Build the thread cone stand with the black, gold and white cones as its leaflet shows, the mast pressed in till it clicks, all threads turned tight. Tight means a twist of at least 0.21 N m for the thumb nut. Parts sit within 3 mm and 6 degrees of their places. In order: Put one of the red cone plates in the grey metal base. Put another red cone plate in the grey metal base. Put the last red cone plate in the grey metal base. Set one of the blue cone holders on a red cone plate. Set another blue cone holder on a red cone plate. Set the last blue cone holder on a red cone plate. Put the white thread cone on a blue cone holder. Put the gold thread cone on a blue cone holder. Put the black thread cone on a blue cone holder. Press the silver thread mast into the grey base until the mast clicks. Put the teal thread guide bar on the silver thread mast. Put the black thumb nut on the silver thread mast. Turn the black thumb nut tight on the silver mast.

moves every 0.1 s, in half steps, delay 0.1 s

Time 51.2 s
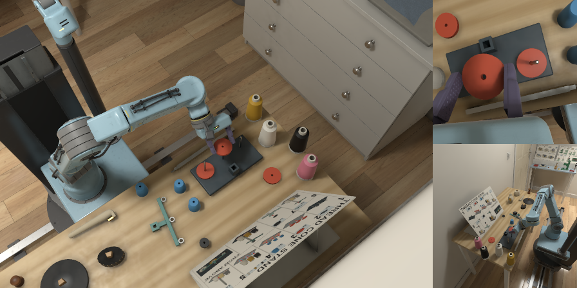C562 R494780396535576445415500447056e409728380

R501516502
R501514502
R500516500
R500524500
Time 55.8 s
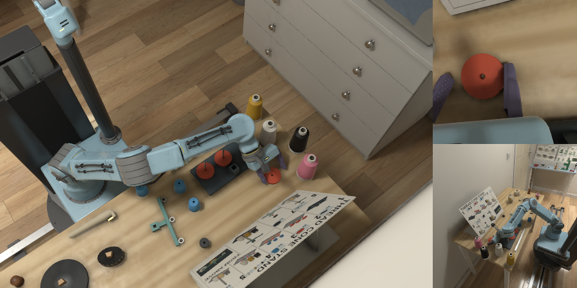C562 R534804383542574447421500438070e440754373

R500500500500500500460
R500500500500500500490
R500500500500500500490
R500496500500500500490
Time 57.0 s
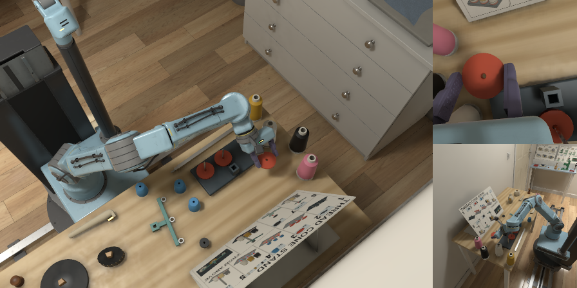C562 R526784389539574445419500442056e433744380

R436478564500506500500e468468525
R440490559500506500500e471474525
R451500550500506500500e480480520
R466504533e487488513
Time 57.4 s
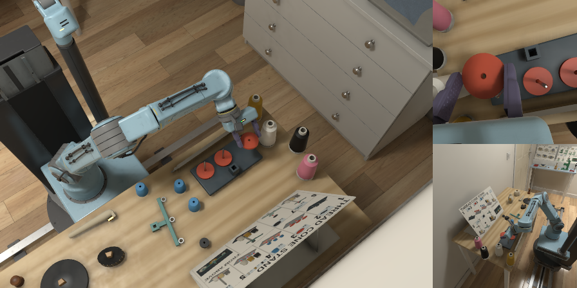C562 R513779403537574443416500446056e426736387

R484504515
hold
R500500500
hold
R500502500
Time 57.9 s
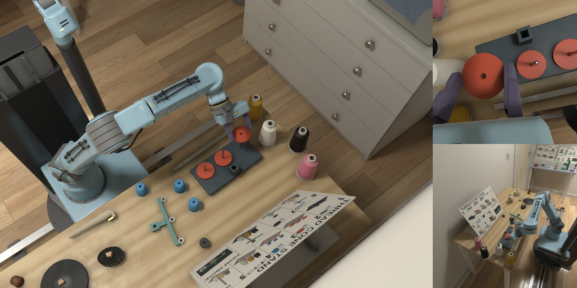C562 R508779408536574443415500447056e424735388

R501510502
R501518502
R501520502
R500516500
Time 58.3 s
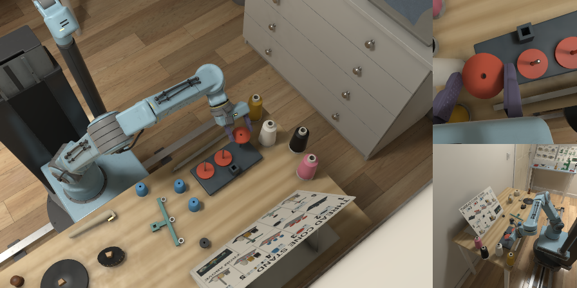C562 R508782408536574443415500447056e425735388

R500514500
R500516500
R500524500
R500532500
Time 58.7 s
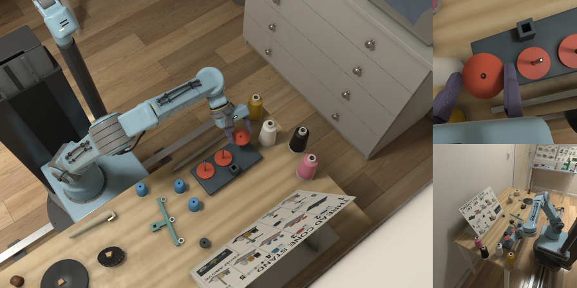C562 R508785408536574443415500447056e426736388

R500540500
R500544500e519516488
R500544500e520518487
R500540500
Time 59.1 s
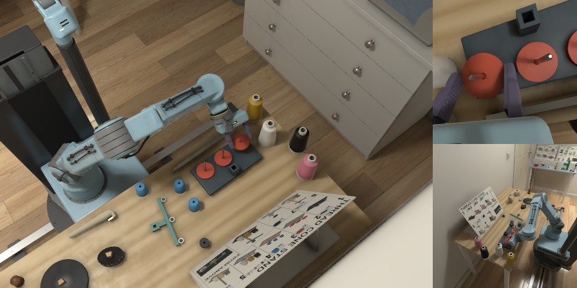C562 R508794408536574443415500447056e428738386

R500530500
R500520500500500500510
R500510500500500500508
hold
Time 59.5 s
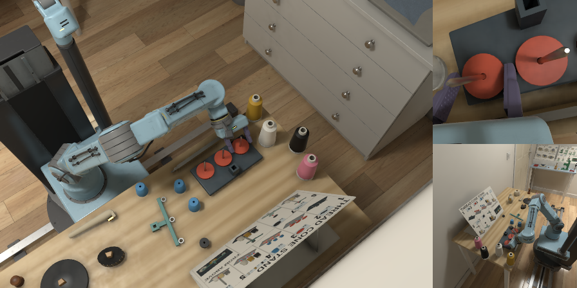C562 R508800408536574443415500447064e431741384

hold
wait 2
R498478501501502502500
R494454499
R488428496503504501500e468474506
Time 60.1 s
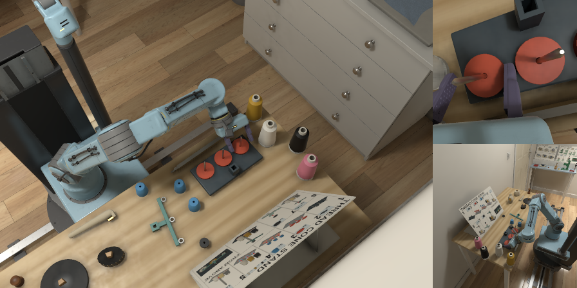C562 R508797408535574443415500448064e430740385

R476414489506506501500e457468503
R455412481506506501500e438460499
R435426472504506502500e423456494
R419448466505506504500e410456488
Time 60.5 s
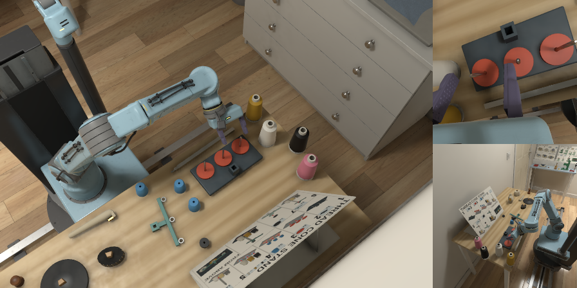C562 R500779405532576444413501451064e420733385

R412468461505506504490e396452500
R422488467504506502500e402458517
R437500476504506502500
R445502476
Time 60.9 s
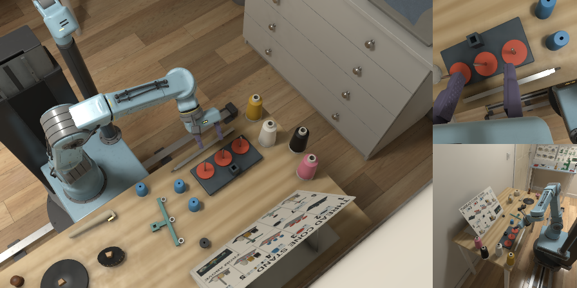C562 R483773397529579445411501454054e399723386

R448502478503504501500
R459504484
R468508487501502502500e462492519
R471508488502502503500e471496502
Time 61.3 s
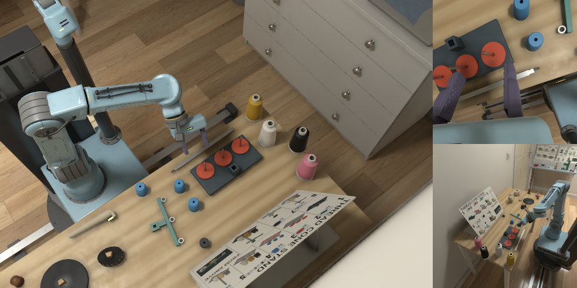C562 R473774393527580446410501456054e385719392

R471506488e477498486
R469506489503502501500e481502470
R470506486e484506453
R453514478501504502500e482514424
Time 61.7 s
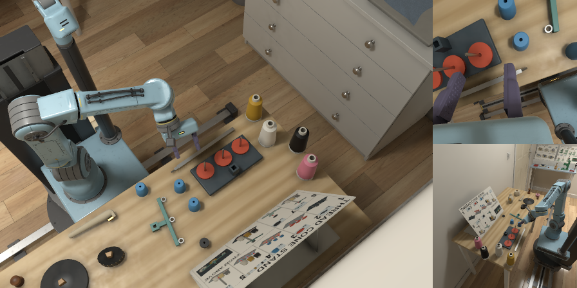C562 R466776390525581447409501458054e379718389

R427522471504506502500e467522403
R411526464506506501500e454530394
R406530460504506502500e448534403
R406536460505508504500e443536418
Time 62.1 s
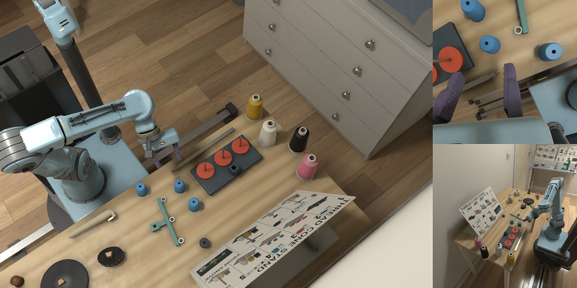C562 R450780384523582448408501461054e372723369

R408536463505508504500
R422532467505506504500
R440524476
R463516486502504503500
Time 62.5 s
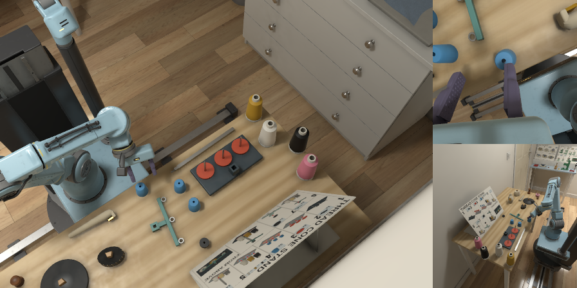C562 R432787376519585450406501465054e359731353

hold
hold
hold
R508518490
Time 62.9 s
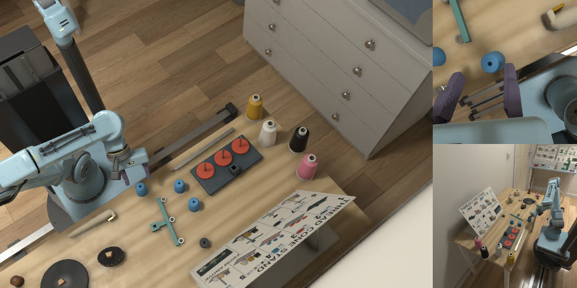C562 R428789374518585450406500466054e355733351

R514536481500498500500
R512544485
R504544495
R503536501
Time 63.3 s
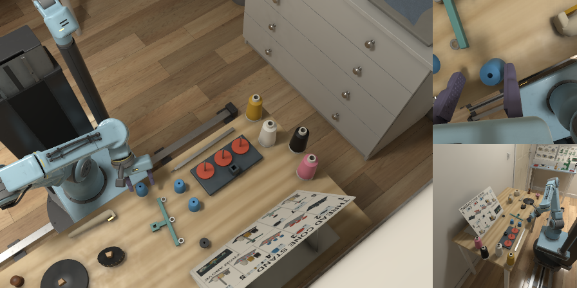C562 R430796372518585450406500466054e358734349

R504522502
R503510501
hold
R500500500
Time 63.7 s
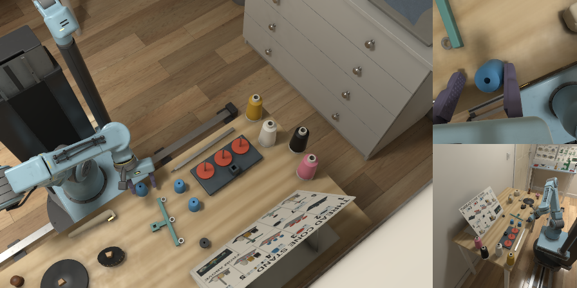C562 R431801372518585450406500466054e361734348

R501500502500500500460
R500500500498500501460
R500500500500500500460
R500500500500500500460
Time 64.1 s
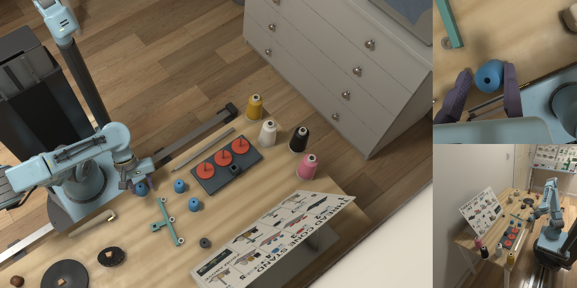C562 R431801372518585450406499466038e361734349

R500500500500500500465
hold
R500496500
R501480502500498500500
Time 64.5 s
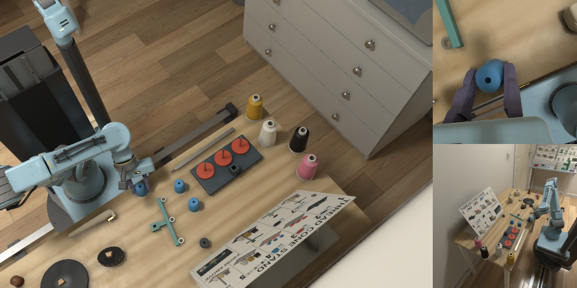C562 R431801372518585450406500466034e361734349

R506460501500496500500
R525444506500492500500
R546434513500488500500
R567436519500486500500
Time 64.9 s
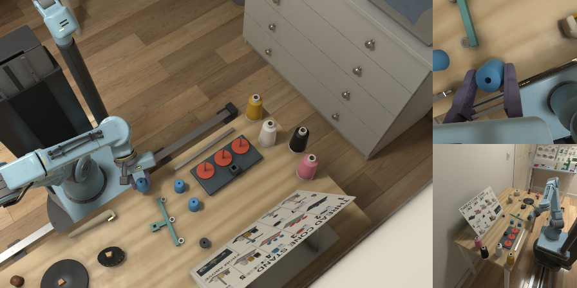C562 R435791373520585451408500461034e359733350

R580446522500486500500
R589458524500486500500e561478540
R592466525499484498500e565482539
R597474526499484498500e567484543
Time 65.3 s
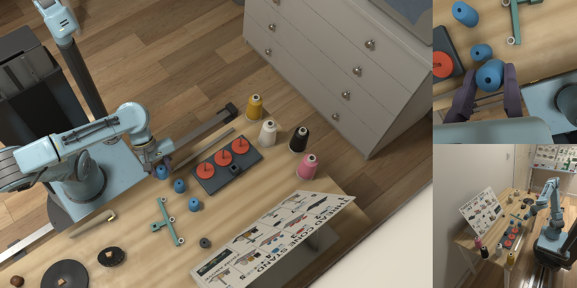C562 R453780378525585454412499452034e369728359

R595480527499486498500e569488542
R594486525500486500500e571494538
R586492524500486500500e561492544
R569500520501488497500e547496534
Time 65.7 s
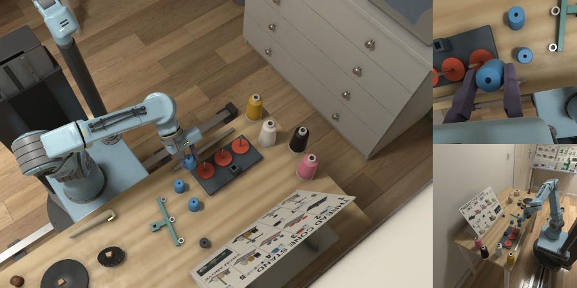C562 R473776384529585456418499443034e384725368

R550502516501492497500e538504511
R528504506
R508504502500498500500
R500502500
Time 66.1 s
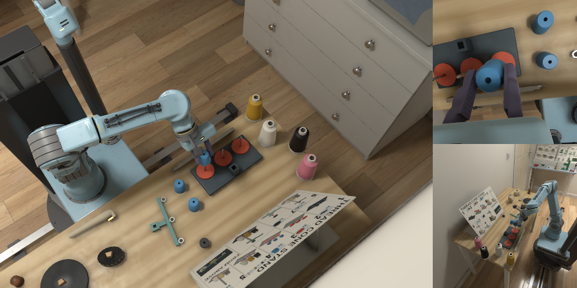C562 R483776387532585458421500439034e393725373

hold
hold
R500508500
R499518498
R499520498
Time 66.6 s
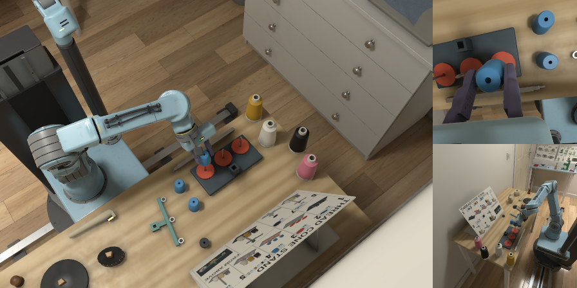C562 R483777387532585458421500438034e393725372

R500516500
R501516502
R498520501
R498530501
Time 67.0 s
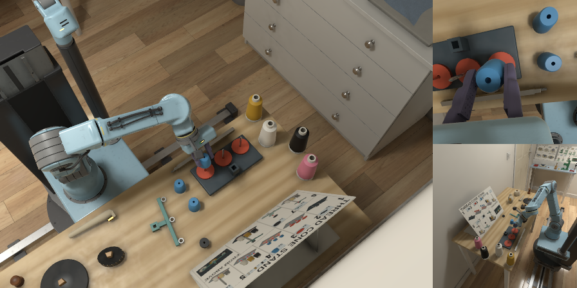C562 R483781387532585458421500438034e394726371

R500540500
R500546500e517514482
R500546500e519514481
R500534500
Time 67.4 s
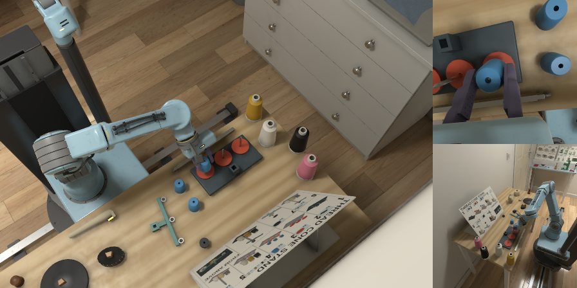C562 R482789387532585458421500438034e397727369

R498522501500500500510
R500512500
R500504500
hold
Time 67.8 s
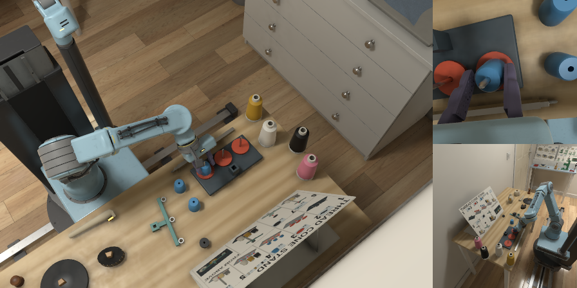C562 R482795387532585458421499438044e399729367

hold
hold
R498482497
R495462496
R486440492499500498500
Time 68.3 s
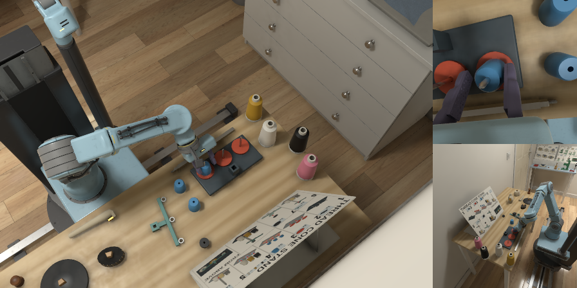C562 R482793387532585458421500438045e398728368

R476432489496500498509e452482514
R457454480495500496500e449494483
R441484471495500496500e449510449
R431506466495502496500e446518437
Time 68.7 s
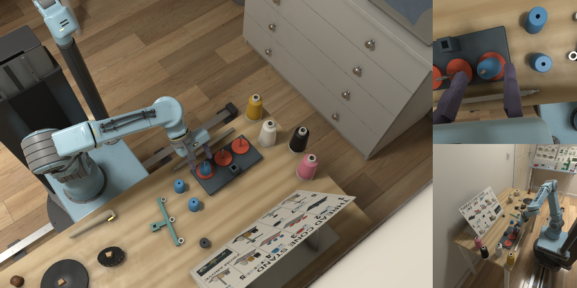C562 R477781384534583457421500438054e388725368

R429526467495502496500e444518445
R438536473495500496500e448510467
R454536480496500498500e460504485
R476524489497500499500
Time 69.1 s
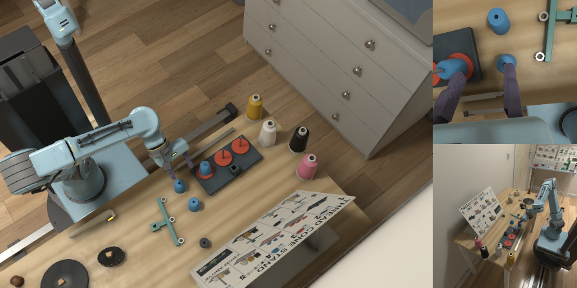C562 R462785377537580453421501438054e376729357

R490512495
hold
hold
hold
R512516493
